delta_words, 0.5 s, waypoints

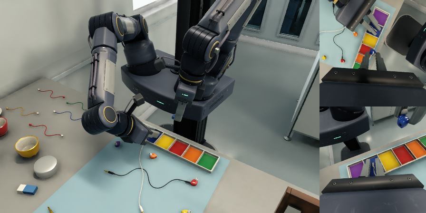R -19 561 588, 59 66 47, 63 0 -78, 14. L 59 469 568, -18 98 0, 24 5 97, 18. Camera 581, 0 61 79, 100 -1 0

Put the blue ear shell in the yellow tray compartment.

R left 5 up 23 away 6 open 3 L left 20 down 37 near 5 close 18
